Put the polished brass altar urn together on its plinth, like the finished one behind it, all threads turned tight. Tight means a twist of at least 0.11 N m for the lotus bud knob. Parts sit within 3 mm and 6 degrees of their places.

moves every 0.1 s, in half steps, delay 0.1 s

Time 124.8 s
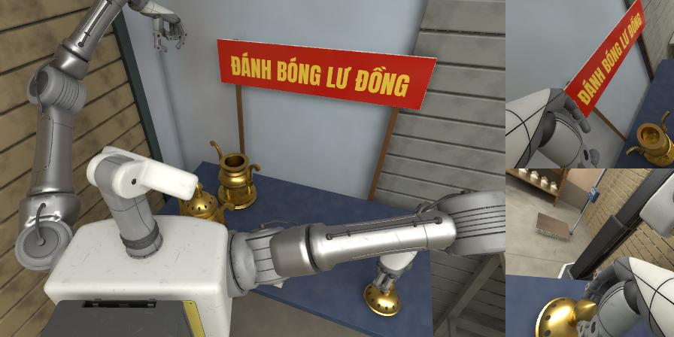C538 R593706376500600499406500465028t515528634i526572635m506572635r489546560e589595336 L431569503500600500420500440015t516472622i518427623m507453580r489457571e371572433

R500500496502610499500t500515496
R500500496502610499500t500515496e479474455
R498500496503610501500t500515496
R498500496503610501500t500511498i499495499m500495499
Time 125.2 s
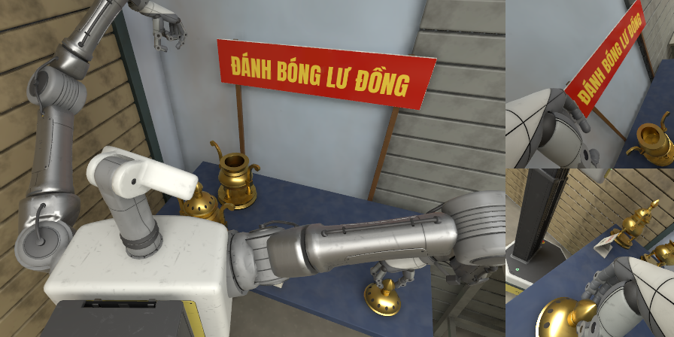C538 R593706376500600500409500542028t515528634i526572635m506571635r489547560e584589327 L431569503500600500420500440015t516472622i518427623m507453580r489457571e371572433

R498500496502610499500t500504500i500498500m500499500e465480433
R497500495500602500500t500500499i500501500m500501500
R497498495500566500500t500500499
R497496495t500500499i500501500m500501500
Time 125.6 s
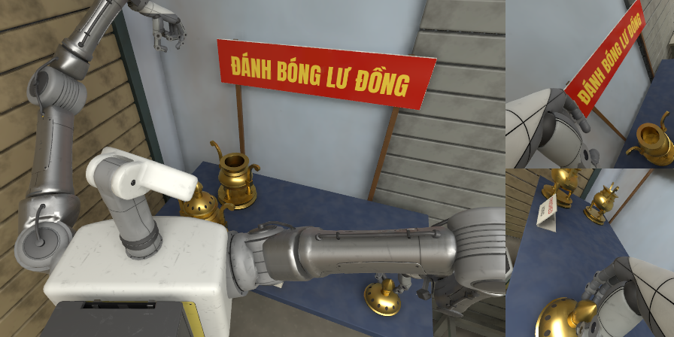C538 R593706376499600500455500589031t515526633i526573635m506573636r489547560e578586315 L431569503500600500420500440015t516472622i518427623m507453580r489457571e372573433

R499496498502506499500t500499500i500501500m500501500
Rt499497501i500503500m500502500
Rt499496501i500504500m500503500
Rt500498500m500504500r500499502
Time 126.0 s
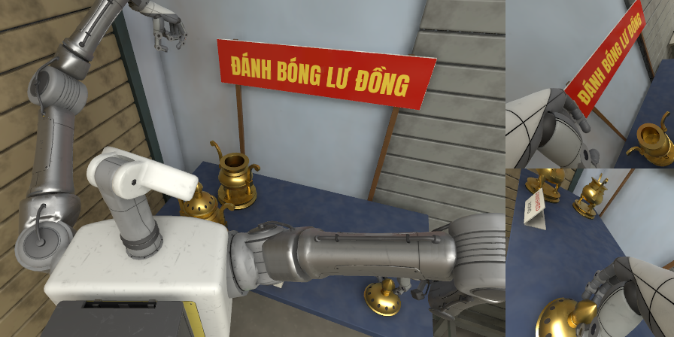C538 R593706376500600500457500590036t514524634i526576635m506576636r489547560e577586314 L431569503500600500420500440015t516472622i518427623m507453580r489457571e372572433

Rr500497506
Rr500497507
Ri499501500r500498507
R502498499r500499505
